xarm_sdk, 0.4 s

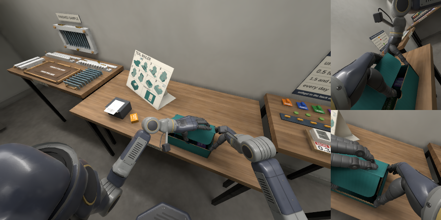R 492 -90 87, 3 40 -91, 100 -8 0, 96, tips 18 -13 123, 20 108 123, 4 106 125, -13 107 122, -28 105 102. L 463 -4 128, 29 -50 -82, -41 70 -58, 96, tips 14 11 122, 19 -111 122, 4 -106 125, -12 -107 121, -28 -105 102. Base. Head 20 46. Camera 105 28 629, 66 24 -72, 34 -94 0
right.set_servo_cartesian([491.7, -90.0, 87.2, -180.0, -24.0, 85.6])
right.set_gripper_position(850)
right.move_thumb(17.7, -13.1, 122.8)
right.move_index(19.8, 107.7, 123.3)
right.move_middle(4.3, 106.0, 125.2)
right.move_ring(-12.5, 106.8, 121.6)
right.move_little(-28.3, 104.6, 102.1)
left.set_servo_cartesian([463.4, -3.7, 127.5, -144.6, 0.0, -149.7])
left.set_gripper_position(850)
left.move_thumb(14.4, 11.2, 122.3)
left.move_index(19.4, -111.0, 121.9)
left.move_middle(3.6, -106.4, 125.5)
left.move_ring(-12.4, -107.1, 121.5)
left.move_little(-27.8, -104.6, 102.1)
base.move(0.0, 0.0, 0.0)
head.move(19.9, 45.8)

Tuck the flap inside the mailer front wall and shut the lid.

right.set_servo_cartesian([490.0, -88.2, 74.0, -179.1, -23.2, 86.7])
right.set_gripper_position(796)
right.move_thumb(-0.7, -5.0, 121.8)
right.move_index(21.7, 95.8, 127.3)
right.move_middle(5.1, 105.9, 125.3)
right.move_ring(-12.5, 107.0, 121.6)
right.move_little(-28.6, 104.8, 102.3)
left.set_servo_cartesian([455.2, -5.4, 112.8, -161.0, -0.1, -150.0])
left.set_gripper_position(776)
left.move_thumb(11.3, 7.2, 123.4)
left.move_index(22.6, -101.4, 125.1)
left.move_middle(3.6, -106.6, 125.4)
left.move_ring(-12.3, -107.2, 121.4)
left.move_little(-28.1, -104.6, 101.6)
base.move(0.0, 0.1, 0.0)
head.move(19.8, 45.9)
